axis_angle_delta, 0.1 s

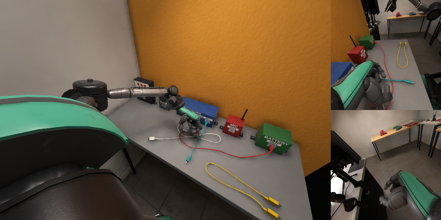R 611 -402 240, 77 -13 -63, -28 -95 -15, 10, tips 15 29 124, 15 65 125, 7 44 74, -10 40 66, -21 39 60. L 433 246 80, -41 -28 -87, -57 82 0, 11, tips 17 -29 107, 18 -65 108, 7 -44 74, -10 -40 66, -22 -39 59. Base. Head 43 38. Camera 85 59 551, 54 54 -64, 69 -73 -4

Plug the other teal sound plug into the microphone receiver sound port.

right position: 0.0 0.0 0.0; gripper: 1.0; thumb: 0.0 0.0 0.0; index: 0.0 -0.1 0.0; middle: 0.0 0.0 0.0; ring: 0.0 0.0 0.0; little: 0.0 0.0 0.0
left position: -0.8 -1.1 -0.8; rotation: 0.04 0.04 -1.00 9.5; gripper: 1.1; thumb: 0.0 0.0 0.0; index: 0.0 0.0 0.0; middle: 0.0 0.0 0.0; ring: 0.0 0.0 0.0; little: 0.0 0.0 -0.1
base: 0.0 0.0 0.0
